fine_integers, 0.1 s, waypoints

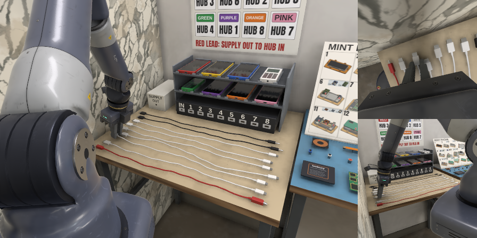R 540 105 22, 13 27 -95, 89 -45 -1, 15. Base. Camera -161 -204 471, 87 10 -49, 7 -100 -7
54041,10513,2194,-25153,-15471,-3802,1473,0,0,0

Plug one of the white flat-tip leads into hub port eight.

59792,6610,6745,-27093,-12417,-4186,0,43,-60,-2
